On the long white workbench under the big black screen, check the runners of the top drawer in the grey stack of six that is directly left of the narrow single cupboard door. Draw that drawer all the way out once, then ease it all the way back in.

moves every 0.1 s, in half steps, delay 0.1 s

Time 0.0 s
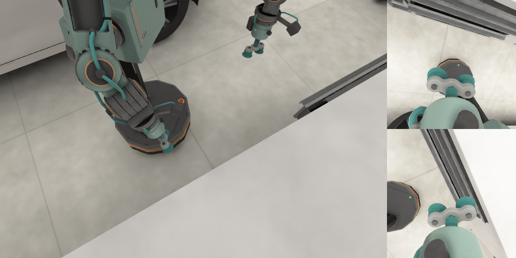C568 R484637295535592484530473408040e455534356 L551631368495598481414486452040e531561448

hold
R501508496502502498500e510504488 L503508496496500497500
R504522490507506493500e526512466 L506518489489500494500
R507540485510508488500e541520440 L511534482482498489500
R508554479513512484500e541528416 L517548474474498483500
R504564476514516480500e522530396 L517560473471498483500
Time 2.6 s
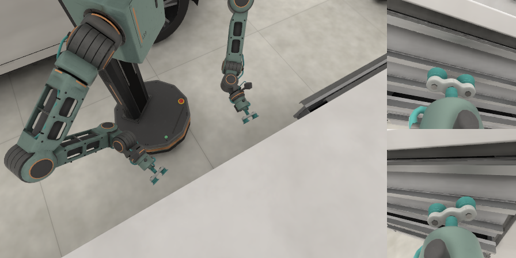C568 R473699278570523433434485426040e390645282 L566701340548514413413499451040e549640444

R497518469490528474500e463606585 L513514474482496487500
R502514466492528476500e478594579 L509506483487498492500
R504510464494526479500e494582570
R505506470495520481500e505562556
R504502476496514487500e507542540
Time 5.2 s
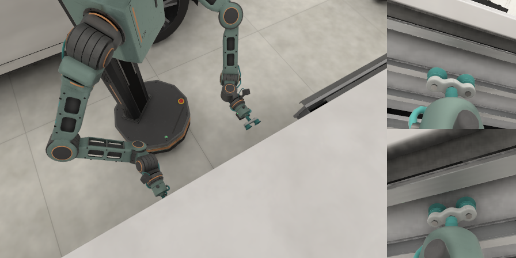C568 R482703252550500413413500450000e389679304 L568703335550500413413500450040e542653437

R506500489
R503500494
R500500500 L503502496
R497500508 L503502496
R491500517 L501500496
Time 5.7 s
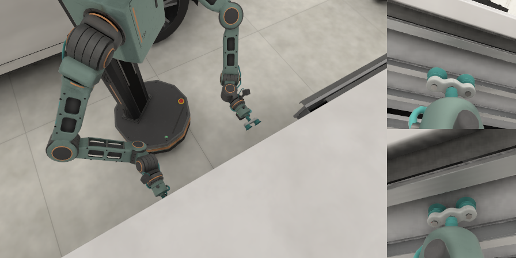C568 R482703252550500413413500450000e389678304 L569703335550500413413500450040e542653437

R488500524 L500500498
R485500530 L500500498
R480500535 L503500496
R476500543 L503500494
R471500550 L503500492
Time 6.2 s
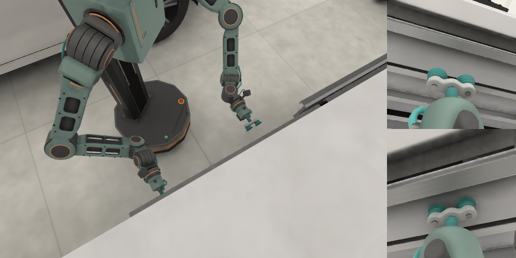C568 R480703257550500413413500450000e386679307 L569703334550500413413500450040e541653437

R468500555 L503500492500500500460
R471500550
R474500542 L502500498
R480500531
R486500524e481504525 L500500498
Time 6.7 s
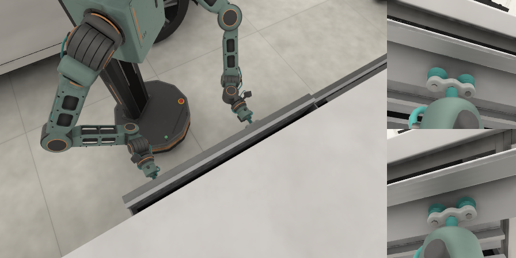C568 R471703271550500413413500450000e380680313 L570703333550500413413500450000e540654436

R489500516e483506529
R492500513e485504526
R492500509
hold
R497500504
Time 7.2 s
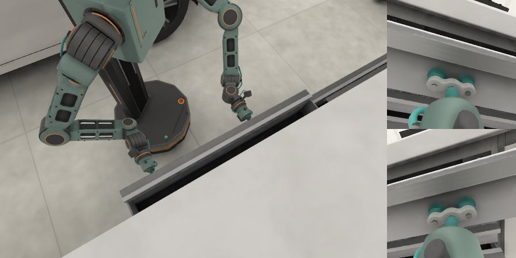C568 R469703275550500414414500450000e377681319 L570703334550500413413500450000e541654436

hold
R497500504500500500530
hold
R495500503
R487500504
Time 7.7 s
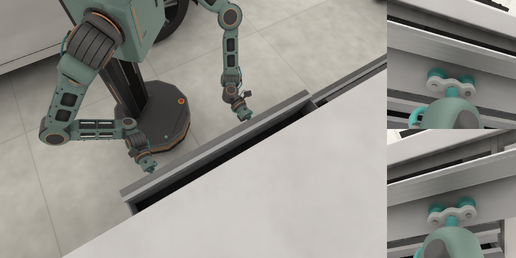C568 R469703275550500414414500450000e377681319 L570703334550500413413500450000e541654436

R477500504
R460500499
R442500494
R422500480e447444499 L498500500
R410500468e440436506
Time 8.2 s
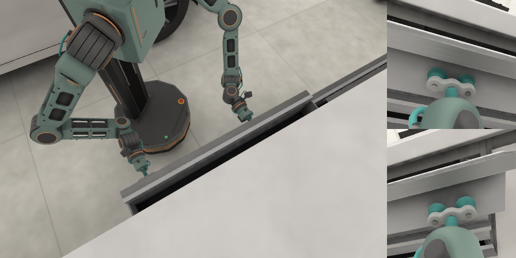C568 R460703275550500414414500450040e371675319 L570703333550500413413500450000e540654436

R406500459
R406502455
R407502449
R410500446e469444505 L498500502
R412500444e469452515 L492500511
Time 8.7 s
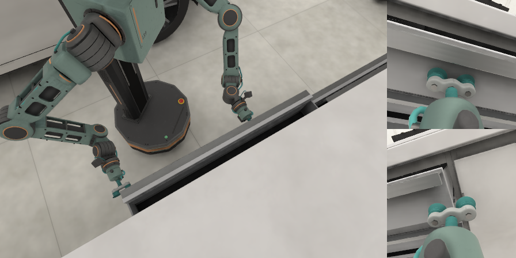C568 R436703265551500414414500449040e359656316 L570703333550500413413500450000e540654436

R414500444e479458506 L483500526
R431500455 L474500542
R453500467 L466500555
R476500484 L457500570
L449500581e519490532
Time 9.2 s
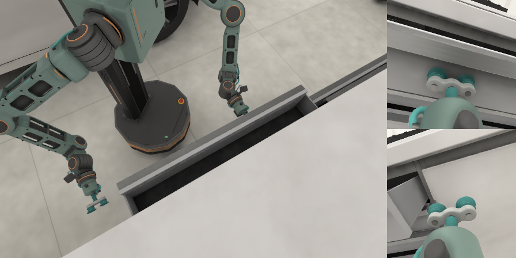C568 R418703253551500414414500449040e354646317 L566703340550500414414500450000e544651441

L446500586
L447500584e511514544
L449500584e506536570
L447500584498500502500e500554593
L446500586e492560606
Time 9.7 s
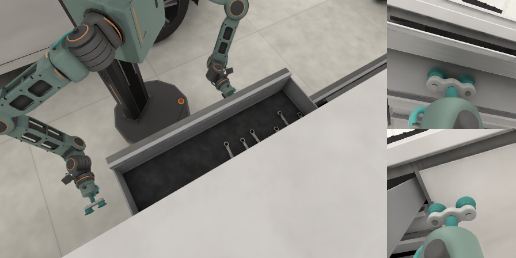C568 R416703251551500414414500449040e354646317 L552703365550501414414501450000e548653454

R498500500 L446500588e482560613
L446500590e474558617
L446502590e463556619
L446502590496500501500e452552622
L446502588e442544622
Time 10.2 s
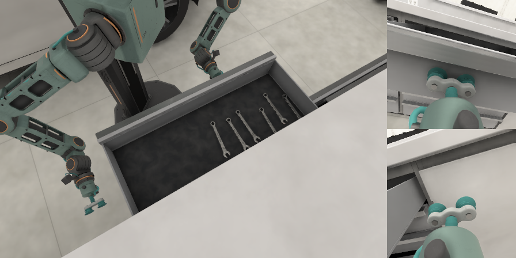C568 R416703251551500414414500449040e354646317 L538703389550501414414502450000e544667484

L446502590e434536621
L446502588e429526618
L451502581e429516605
L457502570e436508586
L466502555e455502561
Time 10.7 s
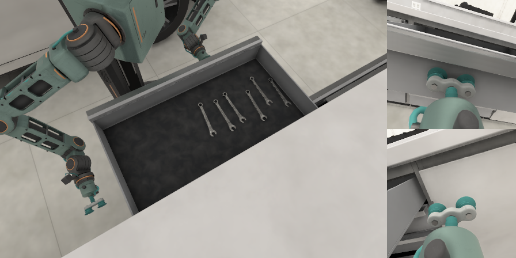C568 R416703252551500414414500449040e354646317 L524703412550501413413502450000e527674515

L472502542e471498540
L478502531
L484502524
L487504516
L490504510
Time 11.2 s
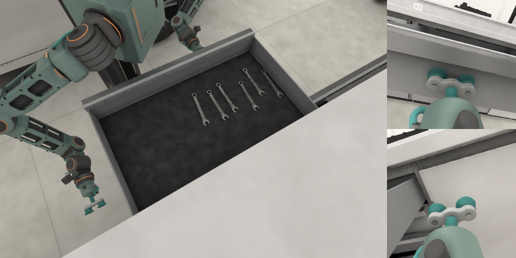C568 R416703252551500414414500449040e354646317 L518703423550500413413501450000e520672526

L490504508
hold
hold
L493504507
hold
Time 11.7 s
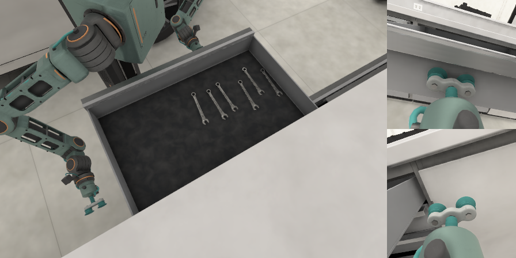C568 R416703251550500414414500450040e354646317 L518703424550500413413501450000e520672526

L496502501
L502502490
L513502472
L527502452
L536500433
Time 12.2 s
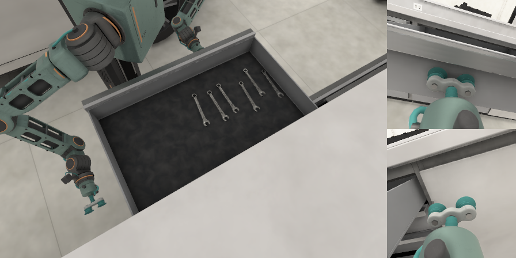C568 R416703252551499414414500449040e354646317 L519703422550500413413501450000e521672524

L544500420
L549500415
L550500413
L550500413
L550500413e522508435
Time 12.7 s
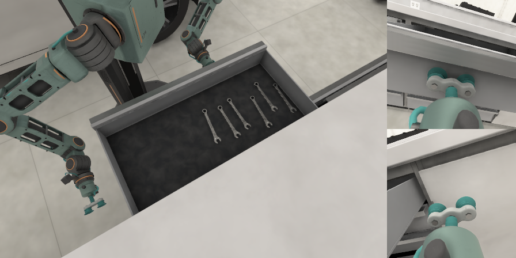C568 R416703252550500414414500450040e354646317 L532703399550500413413502450000e529676508

L549500415
L549500415
L549500415
L552500414
L552500414
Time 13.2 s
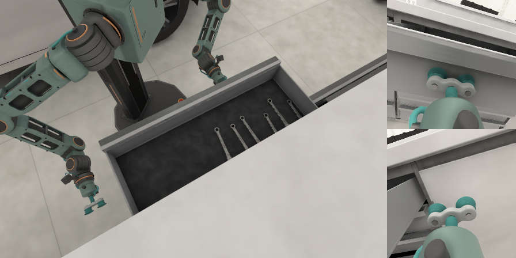C568 R416703252550500414414500450040e354646317 L545703376550500413413502450000e536676490

L551500416
L549500415
L551500416
L551500416
L551500418
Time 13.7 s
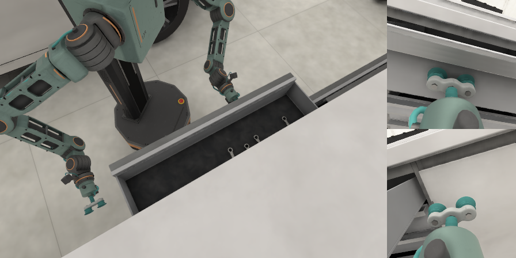C568 R416703252550500414414500450040e354646317 L558703353550500413413502450000e538674470

L546500425
L540500436499498504500
L531500451499498504530
L524502466
L516502480
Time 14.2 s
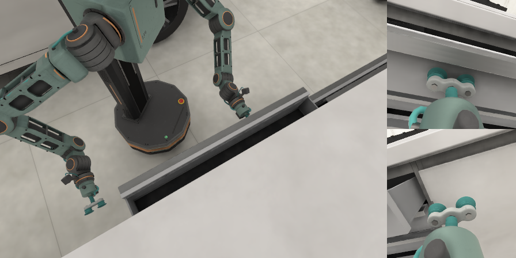C568 R416703251550500414414500450040e354646317 L568703336550500413413502450000e536672452

L508500491
hold
hold
hold
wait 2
R516500511
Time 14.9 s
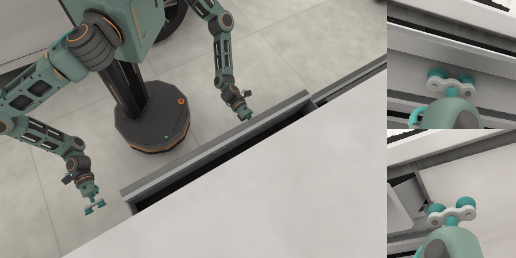C568 R416703251551500414414500449040e354646317 L570703334550500414414500450040e535672449

R534500524
R558500541
R578498552
R588498556
R590500554
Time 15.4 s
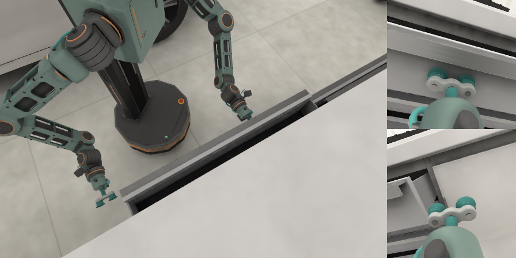C568 R427703259550500413413500450040e355652318 L570703334550500414414500450040e535672449

R590500552
R593498549
R596498543
R595500535500498500460
R583500523e552560503
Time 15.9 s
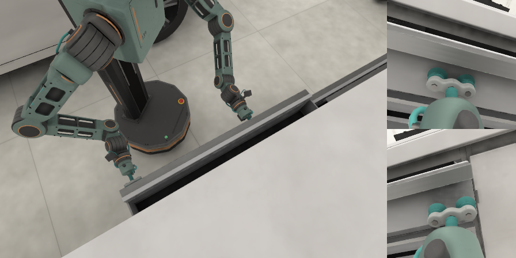C568 R449703271550500413413500450040e364670323 L570703334550500414414500450040e535672449

R567500512e547546496
R548498504e536528492
R533500498e527514482
R520500487e524500470
R516500476e520496467
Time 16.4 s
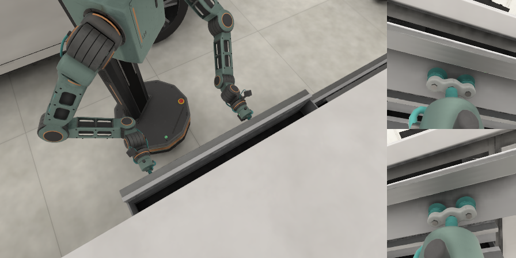C568 R468703276550500413413500450000e375681322 L570703334550500414414500450040e535672449

R525500464
R531500453
R534502447
R534502447
R531502453
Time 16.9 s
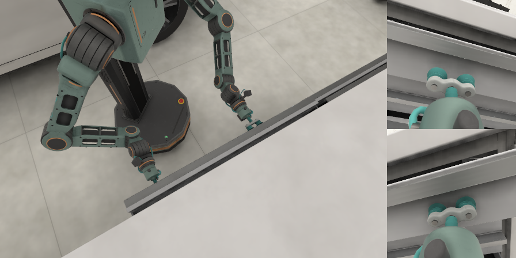C568 R474703265550500413413500450000e381681314 L569703334550500414414500450040e535672449

R527502460
R524502468
R519502475
R516502480
R515502482500500500530
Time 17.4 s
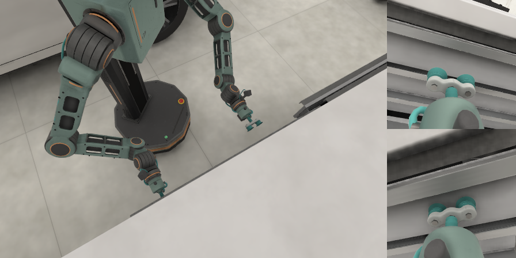C568 R480703254550500413413500450000e387680308 L569703334550500414414500450040e535672449

R515502484
R512502488
hold
hold
L500500500
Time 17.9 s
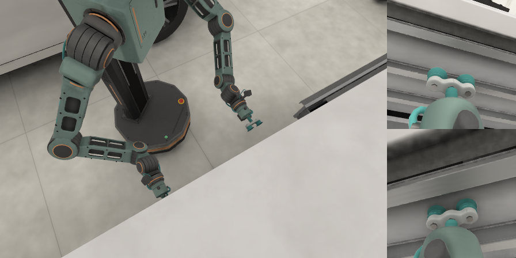C568 R483703251550500413413500450040e389680307 L570703334551500414414500449040e535672449

R500500498
R500500498
R497500504
R492500513
R483500526
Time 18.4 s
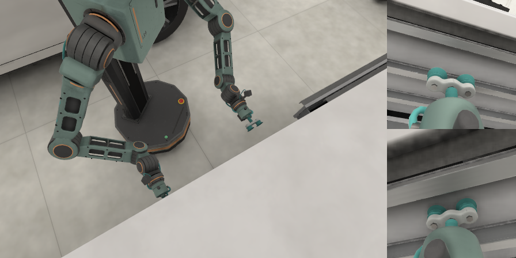C568 R483703251550500413413500450040e389681307 L570703334550500414414500450040e535672449

R475500540
R468498553
R463498561500500500500
R465500561
R468500557
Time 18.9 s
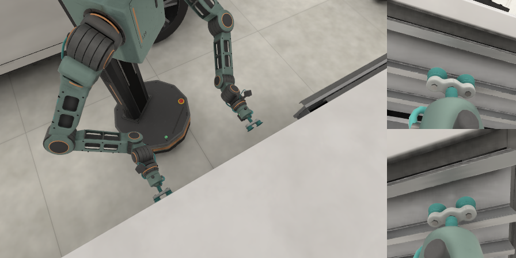C568 R476703263550500414414500450040e383681312 L570703334550500414414500450040e535672449

R474500546
R480500533
R489500518
hold
hold
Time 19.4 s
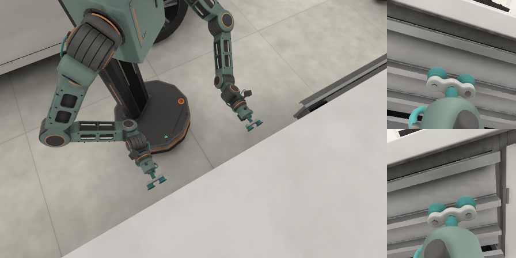C568 R470703273550500414414500450040e377681318 L570703334550500414414500450040e535672449

hold
hold
hold
hold
hold
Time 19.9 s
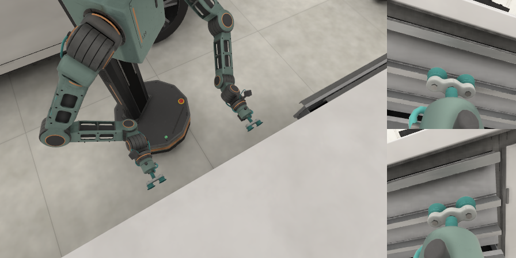C568 R470703273550500414414500450040e377681318 L570703334550500414414500450040e535672449

hold
hold
hold
hold
hold
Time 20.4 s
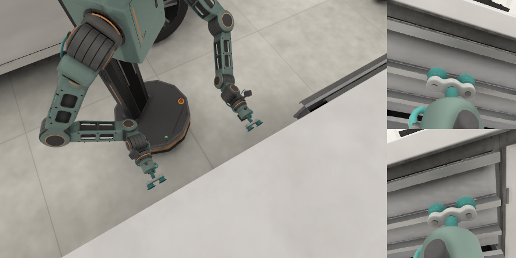C568 R470703273550500414414500450040e377681318 L570703334550500414414500450040e535672449

done
